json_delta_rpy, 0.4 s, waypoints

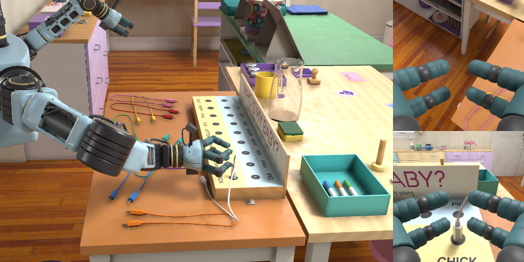R 551 -372 110, 93 -38 0, -38 -93 0, 19, tips 19 -17 109, 19 18 110, -19 18 109, -19 -18 109. L 592 480 238, 75 15 -64, 20 -98 0, 18, tips 19 17 109, 19 -17 109, -19 -17 109, -19 17 109. Base. Camera -73 -1308 696, 44 80 -42, 88 -47 2

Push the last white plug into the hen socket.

{"right": {"position": {"x": -7.4, "y": 3.9, "z": 47.4}, "rotation": {"roll": 9.5, "pitch": -5.1, "yaw": 18.6}, "thumb": {"thumb_x": 0.0, "thumb_y": -0.7, "thumb_z": 0.2}, "index": {"index_x": 0.0, "index_y": -0.1, "index_z": 0.2}, "middle": {"middle_x": 0.0, "middle_y": -0.2, "middle_z": 0.1}, "ring": {"ring_x": 0.0, "ring_y": -0.2, "ring_z": -0.1}}, "left": {"position": {"x": -0.1, "y": 0.0, "z": 0.0}, "rotation": {"roll": -0.1, "pitch": 0.0, "yaw": 0.0}, "thumb": {"thumb_x": 0.0, "thumb_y": -0.2, "thumb_z": -0.1}, "index": {"index_x": 0.0, "index_y": -0.3, "index_z": 0.1}, "middle": {"middle_x": 0.0, "middle_y": -0.3, "middle_z": 0.1}, "ring": {"ring_x": 0.0, "ring_y": 0.3, "ring_z": 0.1}}}
